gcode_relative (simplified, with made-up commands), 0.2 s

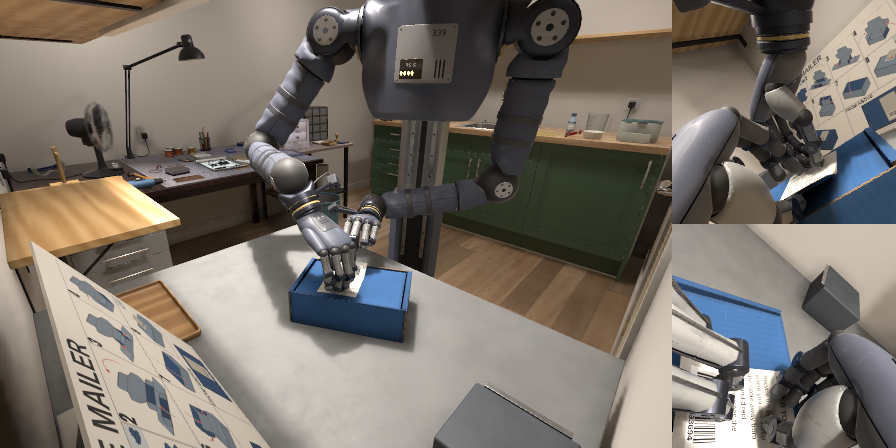R 407 -97 90, 4 7 -100, 44 89 8, 15, tips 15 32 124, 21 62 126, 4 62 125, -12 63 122, -27 65 110. L 331 -98 96, 77 5 -63, -63 -4 -77, 18, tips 15 -29 124, 24 -62 126, 6 -62 125, -10 -41 64, -22 -39 59. Base. Camera 932 77 440, -87 -30 -39, -32 95 0

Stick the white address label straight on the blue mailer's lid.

T1 G91 G1 X0.0 Y0.0 Z0.0 A0.0 B0.0 C0.0 S15.0
T2 G91 G1 X-0.6 Y0.0 Z0.1 A0.0 B0.0 C0.0 S18.4
T2 M100 (thumb) 0.4 -1.5 -0.2
T2 M100 (ring) 0.0 0.3 1.3
